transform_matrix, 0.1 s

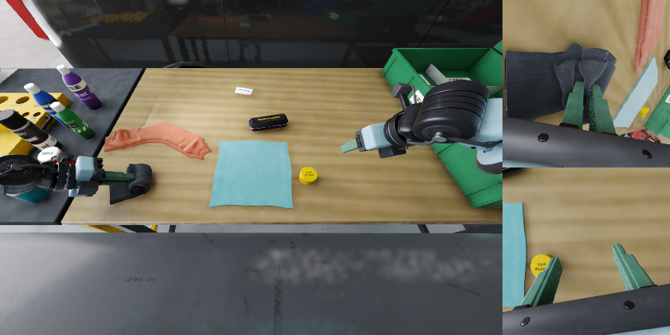R 468 -287 140, 42 7 -91, 18 -98 1, 65. L 424 374 36, 34 -61 -72, 32 -64 70, 8. Base. Head 0 58. Camera 164 0 517, 53 0 -85, 0 -100 0
right matrix: 0.891 0.175 0.419 0.468 0.163 -0.984 0.066 -0.287 0.425 0.010 -0.905 0.140; gripper: 0.065
left matrix: 0.882 0.323 0.343 0.424 0.471 -0.641 -0.606 0.374 0.024 0.696 -0.718 0.036; gripper: 0.008
base: 0.000 0.000 0.000
head: 0.002 1.010

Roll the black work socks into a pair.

right matrix: 0.891 0.175 0.419 0.468 0.163 -0.984 0.066 -0.287 0.424 0.010 -0.905 0.140
left matrix: 0.883 0.358 0.303 0.424 0.468 -0.710 -0.527 0.375 0.027 0.607 -0.794 0.037; gripper: 0.015
